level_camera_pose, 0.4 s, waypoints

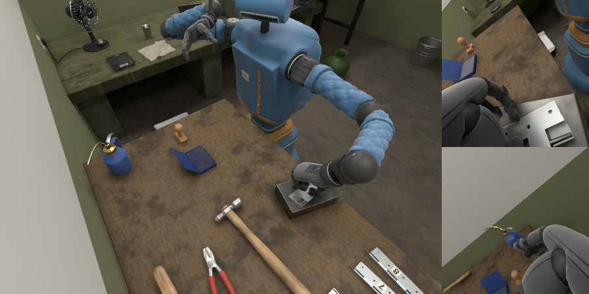R -97 412 861, 26 27 -93, -96 18 -22, 96, tips 17 -13 122, 29 106 123, 6 107 125, -18 107 121. L 232 622 360, 7 99 -8, 73 -10 -68, 11, tips 17 -27 108, 25 -63 109, 6 -45 64, -13 -42 57. Camera 675, -3 76 65, 100 4 0
R476603465526527407404518478096t500500500i500500500m500500500r500500500 L558656340507599492573490432011t500500500i500500500m500500500r500500500

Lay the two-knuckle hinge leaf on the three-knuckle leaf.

L558655340507599492573490432017t500503501i500494500m500500506r500502506
